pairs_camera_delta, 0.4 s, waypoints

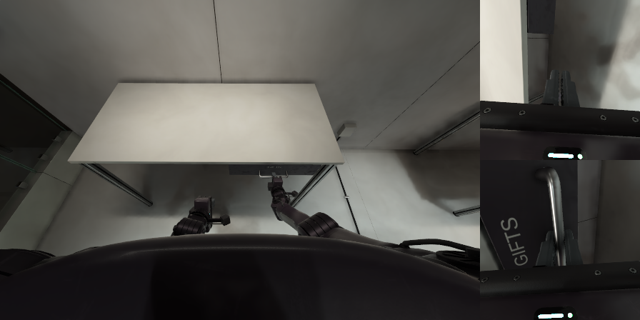R 197 92 969, 0 -53 85, 0 85 53, 12. L -112 170 657, 12 -13 98, 0 99 14, 3. Base. Head 0 58. Camera 1641, 0 -53 -85

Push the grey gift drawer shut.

R: position x=+0 y=+0 z=+1 rotation rx=-0.1 ry=+0.0 rz=+0.0 grip=+24 | L: position x=+0 y=+0 z=+0 grip=+3 | base forward=+0 left=+0 turn_left=+0.0 | head pan=+0.0 tilt=-0.1
